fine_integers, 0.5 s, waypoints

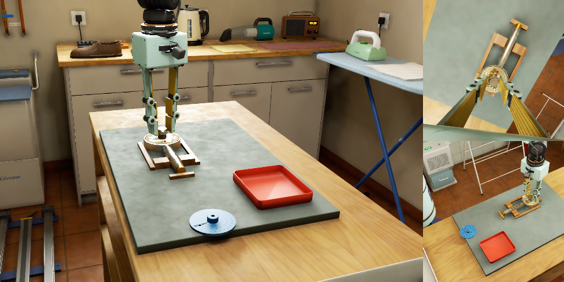R 619 -493 83, 0 0 -100, -28 96 0, 38. Camera -480 -229 483, 87 -32 -37, -34 -94 2
61930,-49255,8322,4504,-31071,34,3841

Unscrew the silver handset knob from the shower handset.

61882,-49284,8278,4538,-31066,34,1841
